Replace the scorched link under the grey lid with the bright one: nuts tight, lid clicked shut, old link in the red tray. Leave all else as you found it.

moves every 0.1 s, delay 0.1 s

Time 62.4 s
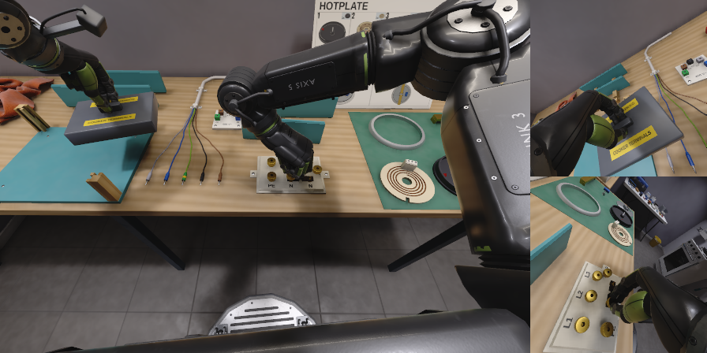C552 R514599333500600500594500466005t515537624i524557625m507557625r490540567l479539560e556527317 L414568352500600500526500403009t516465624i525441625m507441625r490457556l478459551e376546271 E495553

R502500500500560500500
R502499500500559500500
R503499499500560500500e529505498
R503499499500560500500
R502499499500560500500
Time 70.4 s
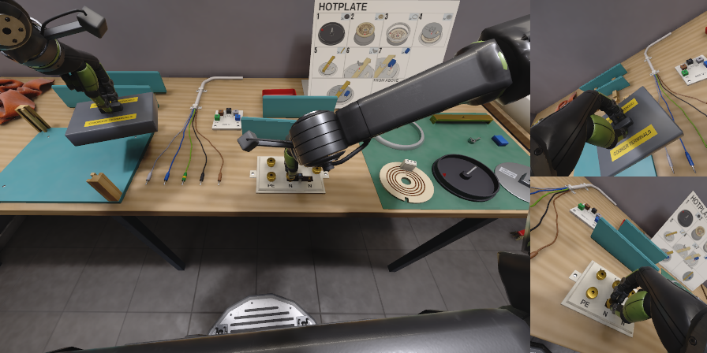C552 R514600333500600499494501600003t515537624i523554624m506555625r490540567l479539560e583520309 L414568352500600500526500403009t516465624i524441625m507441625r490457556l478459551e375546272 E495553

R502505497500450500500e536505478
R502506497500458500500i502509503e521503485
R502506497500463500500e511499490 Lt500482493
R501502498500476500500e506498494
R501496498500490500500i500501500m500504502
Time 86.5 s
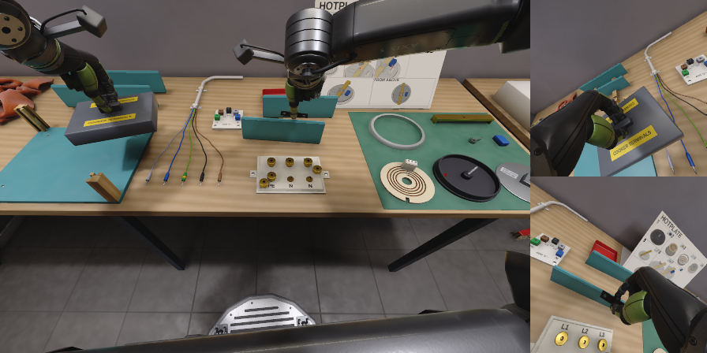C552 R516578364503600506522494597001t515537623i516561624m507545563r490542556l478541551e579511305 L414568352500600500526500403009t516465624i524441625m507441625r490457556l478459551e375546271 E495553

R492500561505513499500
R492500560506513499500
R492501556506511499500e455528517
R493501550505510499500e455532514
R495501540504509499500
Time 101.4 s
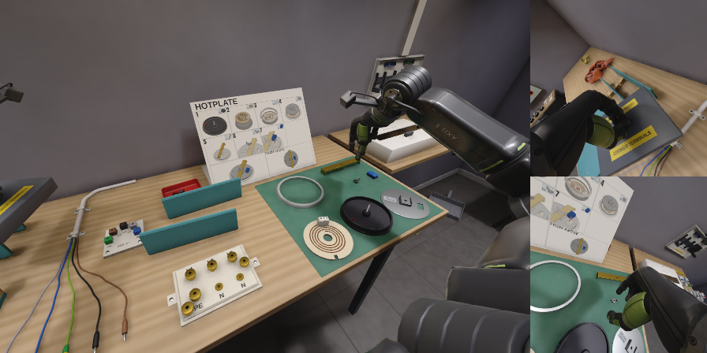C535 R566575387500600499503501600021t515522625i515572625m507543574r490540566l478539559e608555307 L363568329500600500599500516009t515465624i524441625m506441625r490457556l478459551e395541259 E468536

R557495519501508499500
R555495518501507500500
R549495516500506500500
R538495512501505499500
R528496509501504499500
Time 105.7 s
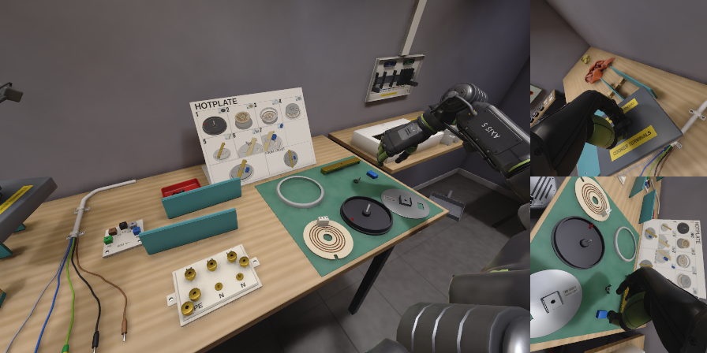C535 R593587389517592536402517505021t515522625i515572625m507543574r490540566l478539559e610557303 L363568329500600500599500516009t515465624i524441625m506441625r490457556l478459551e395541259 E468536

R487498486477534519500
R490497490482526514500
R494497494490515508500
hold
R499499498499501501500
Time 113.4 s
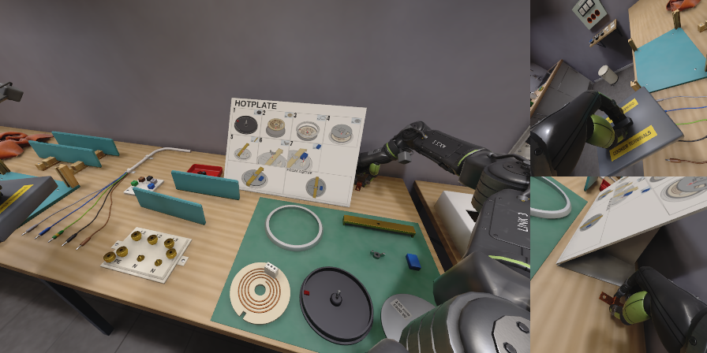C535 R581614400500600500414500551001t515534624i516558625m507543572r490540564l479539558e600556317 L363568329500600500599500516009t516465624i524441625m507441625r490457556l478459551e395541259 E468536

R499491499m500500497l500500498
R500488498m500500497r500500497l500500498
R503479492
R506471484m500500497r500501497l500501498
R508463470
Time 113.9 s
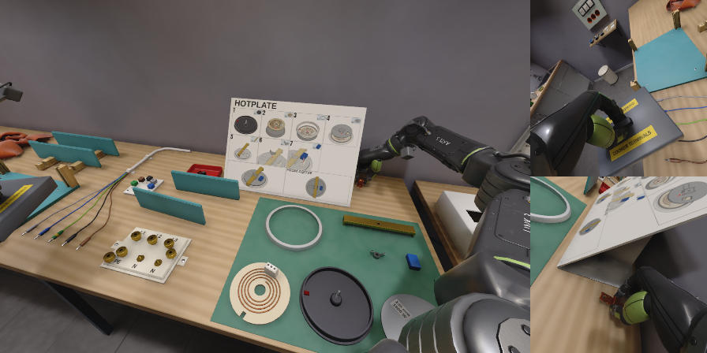C536 R582609399500600499414500551001t515535624i516558625m507544568r490540560l479540555e601555315 L363568329500600500599500516009t516465624i524441625m507441625r490457556l478459551e395541259 E468536

R506459458m500500497r500501498l500501498
R497460451500498500500
R485466450500493500500t502514495m500501498r500501498l500501498e516514470
R469476457500480500500e506508488
R455486465499467500500e496500507 Lt501482493i499508497
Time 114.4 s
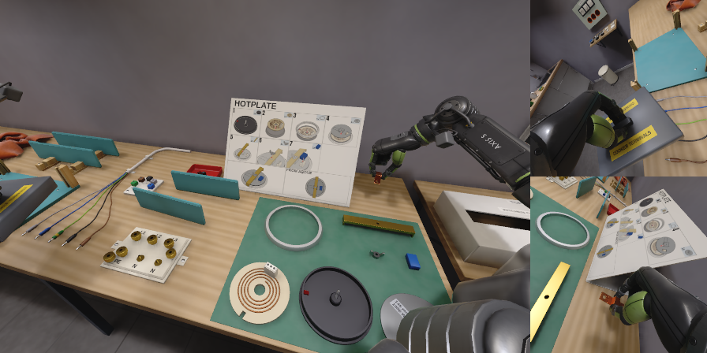C535 R582590378500600501412500548001t515535624i516558625m507544564r490541557l478541552e613560298 L363567329500600500599500516009t516465624i524441625m507441625r490457556l478459551e395541259 E468536

R445492468499460500500m500501499r499501499
R441494468499459500500
R439494468499459500500
R439494468499459501500
R438495468499460501500
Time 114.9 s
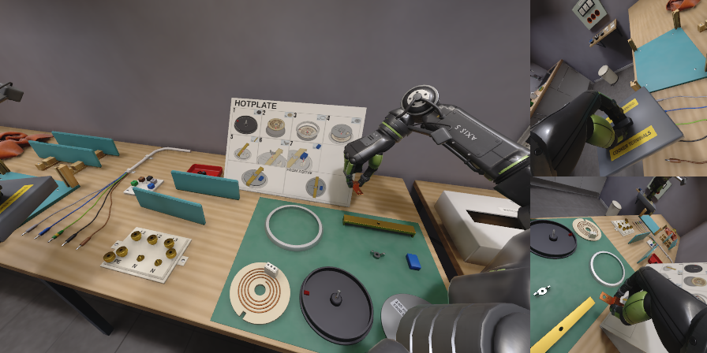C535 R554585361501600501401501483002t515535624i516558625m507545563r490542556l478542551e609556305 L363568329500600500599500515009t516465624i524441625m507441625r490457556l478459551e395541259 E468536

R437496469499460501500
R436497471499460500500e461479539
R437497473499460500500e453479540
R437497474499460501500e444480539
R436499474499460501500e435483537
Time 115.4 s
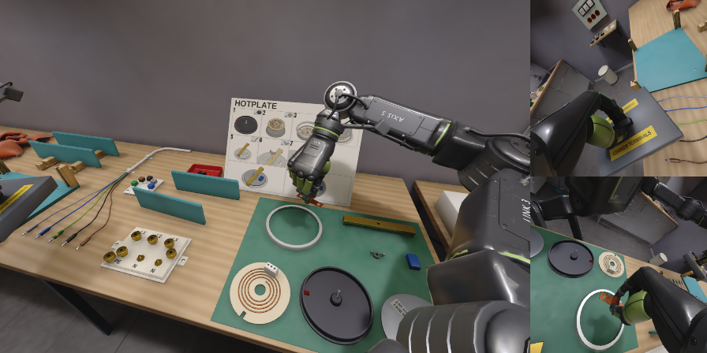C535 R522583346501600501439501421002t515535624i516558625m507545563r490542556l478542551e591547323 L363568329500600500599500516009t516465624i524441625m507441625r490457556l478459551e395541259 E468536

R437499475500461501500e429485531
R436499475500461501500
R438499476500462500500
R442499477500464500500
R451499480500470501500
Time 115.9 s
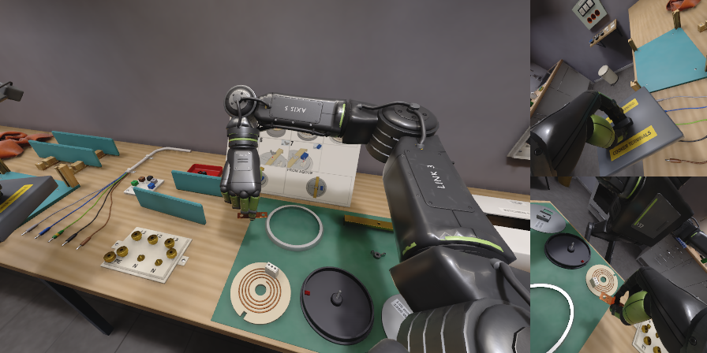C535 R488583333501600500507500400002t515535624i516558625m507545563r490542556l478542551e553539338 L363568329500600500599500516009t516465624i524441625m507441625r490457556l478459551e396541259 E468536

R465499485500478501500
R482499492500488501500
R495499497500496500500
hold
hold
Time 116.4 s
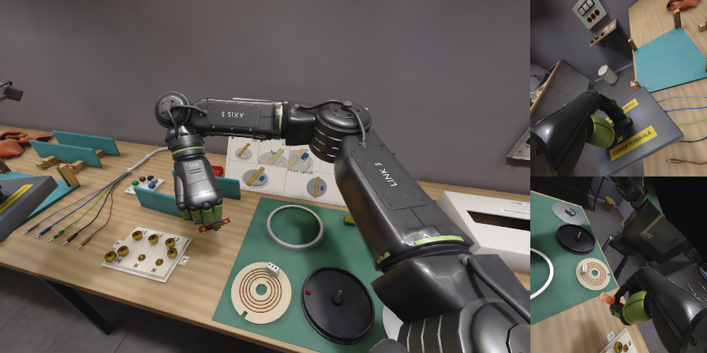C535 R472583327500600500541500409002t515535624i516558625m507545563r490542556l478542551e531539338 L363568329500600500599500515009t516465624i524441625m507441625r490457556l478459551e396541259 E468536

R501499499
hold
R501499499
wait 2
B501502498
B502507494
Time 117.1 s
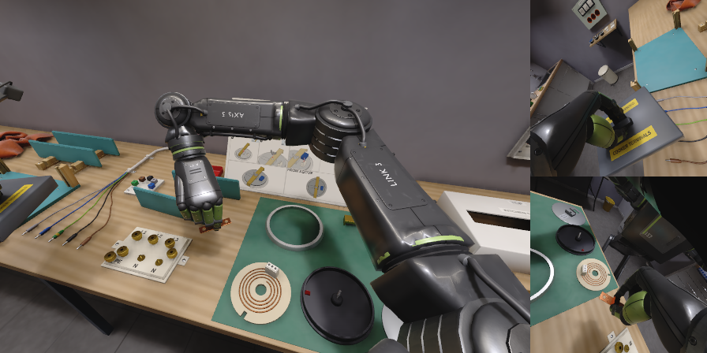C535 R472583327500600500541500409002t515535624i516558625m507545563r490542556l478542551e531539338 L363567329500600500599500516009t516465624i524441625m507441625r490457556l478459551e396541259 E468536

B504515486
B506524479
B508533472
B510540466
B512545460
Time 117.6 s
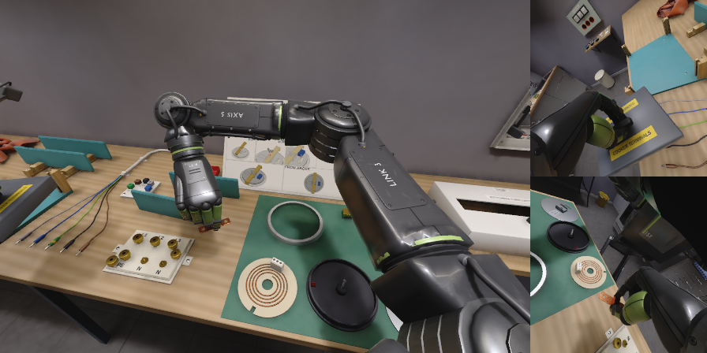C536 R472583327500600500541500409002t515535624i516558625m507545563r490542556l478542551e530539339 L363567329499600500599501516009t516465624i524441625m507441625r490457556l478459551e397541258 E468536

B514551455
B516555451
B517559447
B518562444
B519566442
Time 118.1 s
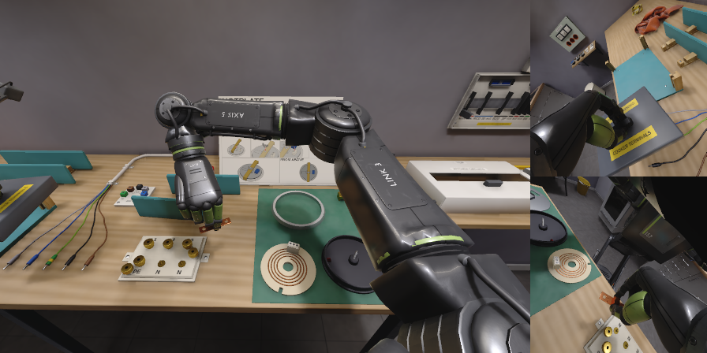C535 R472583327500600500541500409002t515535624i516558625m507545563r490542556l478542551e531539340 L363567329500600500599500516009t516465624i524441625m507441625r490457556l478459551e398541258 E468536

B519566442
R500499499 B519566441
B519565442
B519563444
B517560447
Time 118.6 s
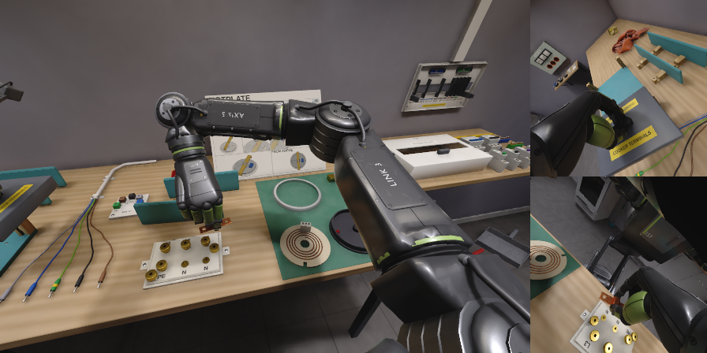C535 R472583328500600500541500409002t515535624i516558625m507545563r490542556l478542551e532539340 L363568329500600500599500516009t516465624i524441625m507441625r490457556l478459551e399541259 E468536

B516556450
B514551454
B513546460
B511540465
B508533471
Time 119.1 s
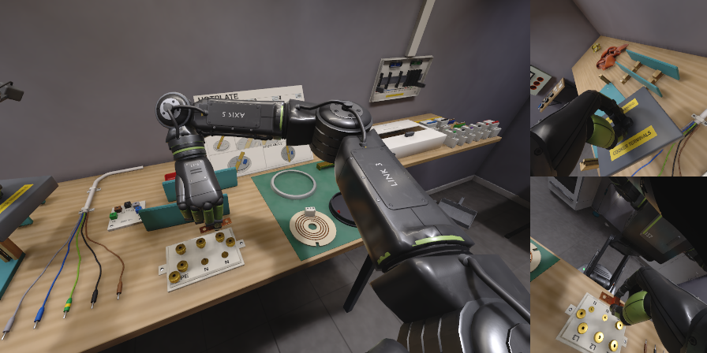C535 R473583327501600500541500409002t515535624i516558625m507545563r490542556l478542551e532539339 L363568329500600500599500515009t516465624i524441625m507441625r490457556l478459551e398541259 E468536

B506525478
B504517485
B502508493
hold
hold
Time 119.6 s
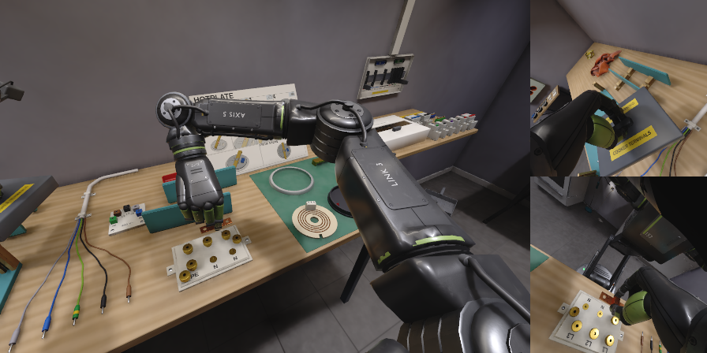C535 R473583327501600500541500409002t515535624i516558625m507545563r490542556l478542551e532539338 L364568329500600500599500515009t516465624i524441625m507441625r490457556l478459551e397541260 E468536

hold
hold
hold
hold
hold
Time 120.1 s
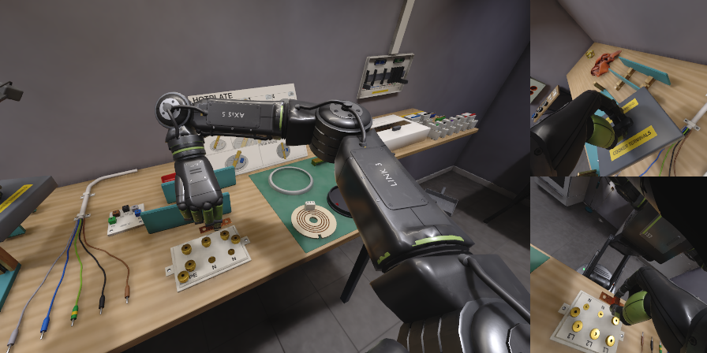C535 R473583327500600500541500409002t515535624i516558625m507545563r490542556l478542551e531539338 L363568329500600500599500516009t516465624i524441625m507441625r490457556l478459551e396541259 E468536

Rt503514496r500501500
hold
hold
R501506499
R501516500
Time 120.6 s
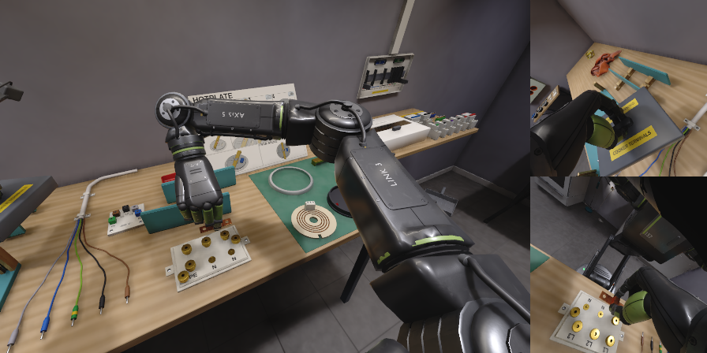C535 R472584327500600500541500409002t516535624i516558625m507545563r490543556l478542551e531539338 L363568329500600500599500516009t516465624i524441625m507441625r490457556l478459551e396541259 E468536

R501528500
R500537501
R500537500
R501530500
R501518499
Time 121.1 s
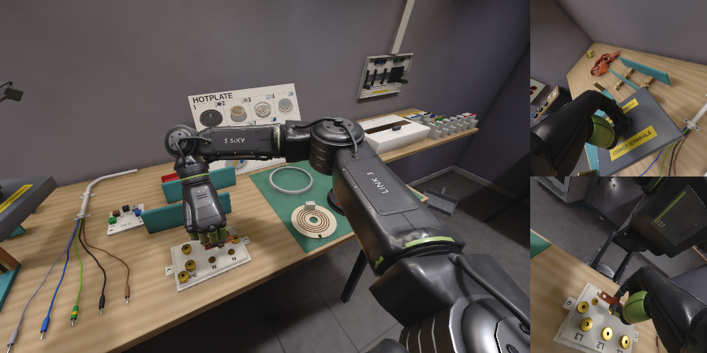C535 R472600328501600500541500409002t516535624i516558625m507545563r490543556l478542551e531546339 L363568329500600500599500516009t516465624i524441625m507441625r490457556l478459551e396541259 E468536

R501507499
hold
R501499499500501500500
hold
hold
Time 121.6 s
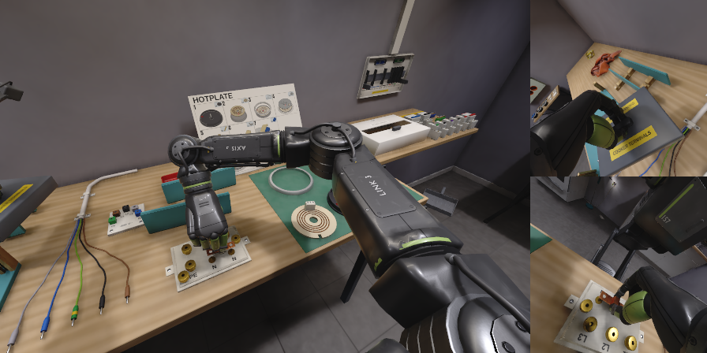C535 R473604328501600500540500408002t516535624i516558625m507545563r490543556l478542551e531549340 L363567329500600500599500516009t516465624i524441625m507441625r490457556l478459551e396541259 E468536

R500502500498499501500t500514495
R500507500494497502500
R500509500493496501500
R500507500
R500504499
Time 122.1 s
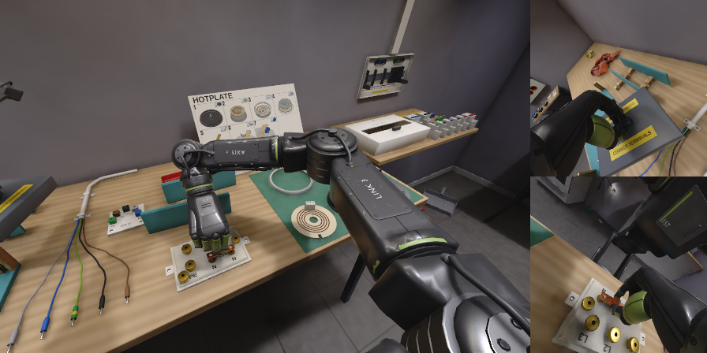C535 R472607328499600492544494410002t515535624i516558625m507545563r490543556l478542551e530552340 L363568329500600500599500516009t516465624i524441625m507441625r490457556l478459551e396541259 E468536

R501502499
R501502499
R501503499
hold
hold
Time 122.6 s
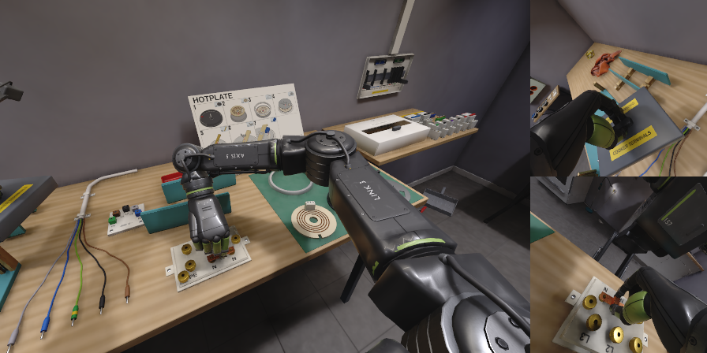C535 R472609328499600493544494410002t515535624i516558625m507545563r490543556l478542551e530553340 L363567329500600500599500516009t516465624i524441625m507441625r490457556l478459551e396541259 E468536

hold
R501501499
R501502499
R501503499
hold
R500500499
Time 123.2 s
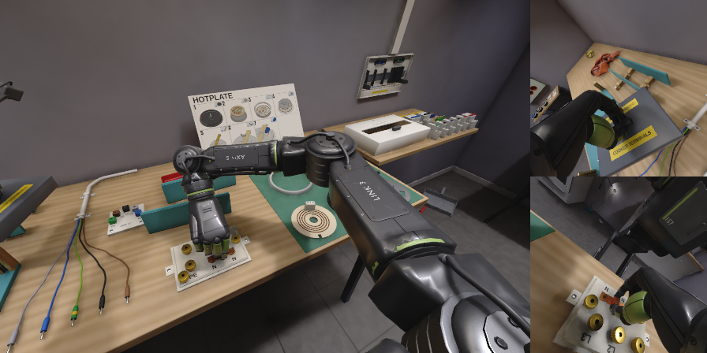C535 R473610328499600493544494410002t515535624i516558625m507545563r490543556l478542551e530554340 L363567329500600500599500516009t516465624i524441625m507441625r490457556l478459551e396541259 E468536

hold
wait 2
Rt501507498i501493498
R501499499t500499500i500499500
Rt500498500i500502500
R501497500t500496500i500504500
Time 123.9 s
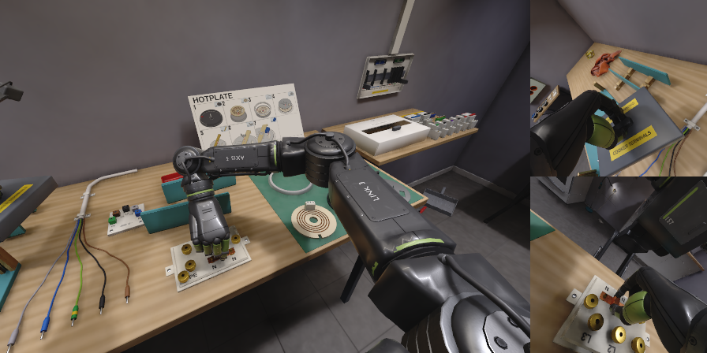C535 R472610328499600493544494410003t515535624i516559626m507545563r490543556l478542551e530554340 L363568329500600500599500516009t516465624i524441625m507441625r490457556l478459551e396541259 E468536

R500489500t500490500i499510499m500500502r500499502l500499501
R500481499t500487500i499513499m500498506r500497503l501498505
R501480499500495501500t500491500i499509500m500499504r500499505l500499503
R502484500501489501500m499499508r500499503l501498505e492488498
R502489502502480501500r500500502l501499504e486479495
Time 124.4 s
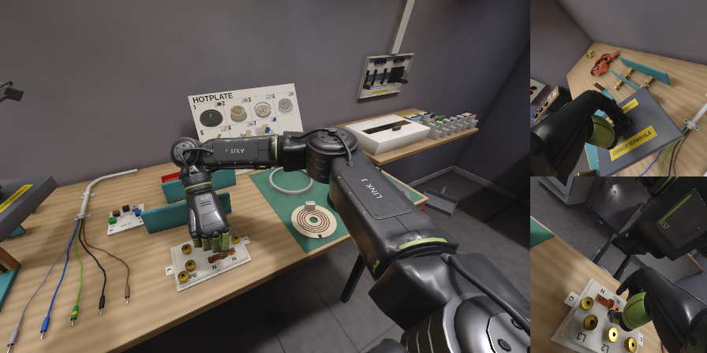C535 R473604328499600493546494411021t515522624i515572625m507544568r490541559l478540554e530551340 L363568329500600500599500515009t516465624i524441625m507441625r490457556l478459551e396541259 E468536

R503492503502471501500m500500505r500501504e480472492
R504494503503466501500m500500502r500501504e478466489
R504494503503463501500m500500502l500500502e479462486
R505494504503465501500r500500502e484469487
R505494504503468500500m500500501r500499501e491481491
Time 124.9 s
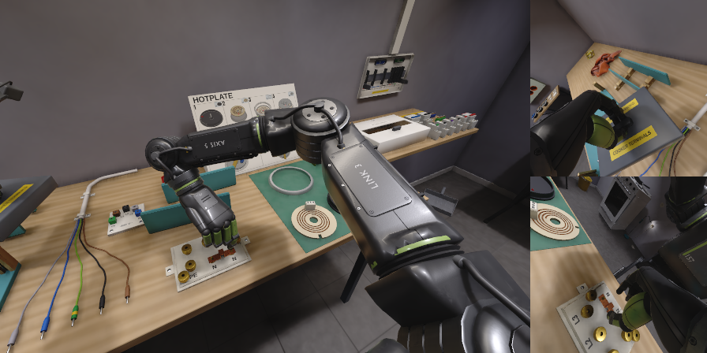C535 R474601330500600497584498446022t515521624i515573625m506543573r490542564l479539559e521535335 L363568329500600500599500515009t516465624i524441625m507441625r490457556l478459551e396541259 E468536

R504496503502474500500e494486493
R503497502501481500500r500499501e495486493
R502498500501490500500
R501498499
hold
